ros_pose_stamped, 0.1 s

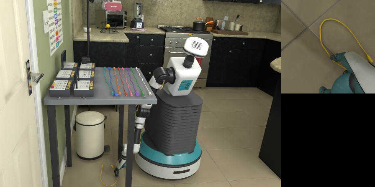R 88 -401 44, -8 46 -89, -9 -89 -45, 80, tips 15 26 124, 22 117 119, 4 124 122, -10 40 66, -22 39 59. Base. Camera 1720 -864 1338, -89 30 -34, 30 95 6
pose: {position: {x: 0.0883, y: -0.4012, z: 0.0441}, orientation: {x: -0.970, y: 0.035, z: 0.050, w: 0.233}}
gripper: {position: 0.0797}
thumb: {thumb_x: 0.0149, thumb_y: 0.0257, thumb_z: 0.1240}
index: {index_x: 0.0222, index_y: 0.1168, index_z: 0.1193}
middle: {middle_x: 0.0044, middle_y: 0.1240, middle_z: 0.1216}
ring: {ring_x: -0.0100, ring_y: 0.0399, ring_z: 0.0662}
little: {little_x: -0.0217, little_y: 0.0391, little_z: 0.0592}
base: {forward: 0.0000, left: 0.0000, turn_left: 0.000}

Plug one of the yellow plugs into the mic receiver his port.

pose: {position: {x: 0.0911, y: -0.3860, z: 0.0434}, orientation: {x: -0.970, y: 0.036, z: 0.049, w: 0.237}}
gripper: {position: 0.0729}
thumb: {thumb_x: 0.0149, thumb_y: 0.0258, thumb_z: 0.1240}
index: {index_x: 0.0224, index_y: 0.1181, index_z: 0.1181}
middle: {middle_x: 0.0064, middle_y: 0.1090, middle_z: 0.1266}
ring: {ring_x: -0.0100, ring_y: 0.0399, ring_z: 0.0659}
little: {little_x: -0.0212, little_y: 0.0392, little_z: 0.0586}
base: {forward: -0.0001, left: 0.0002, turn_left: 0.000}
